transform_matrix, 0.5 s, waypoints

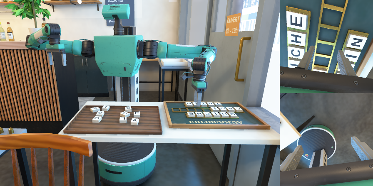R 387 -299 255, 0 0 -100, -18 -98 0, 110. L 381 581 69, 0 1 -100, -97 -24 -1, 51. Base. Camera 1423 530 429, -92 -25 -30, -26 97 -1
right matrix: 0.983 -0.184 0.000 0.387 -0.184 -0.983 0.001 -0.299 0.000 -0.001 -1.000 0.255; gripper: 0.110
left matrix: 0.243 -0.970 0.005 0.381 -0.970 -0.243 0.010 0.581 -0.008 -0.007 -1.000 0.069; gripper: 0.051
base: 0.000 0.000 0.000

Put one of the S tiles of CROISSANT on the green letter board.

right matrix: 0.983 -0.184 0.000 0.387 -0.184 -0.983 0.003 -0.299 -0.001 -0.003 -1.000 0.255
left matrix: 0.297 -0.955 0.011 0.417 -0.955 -0.297 0.003 0.402 0.000 -0.011 -1.000 0.070
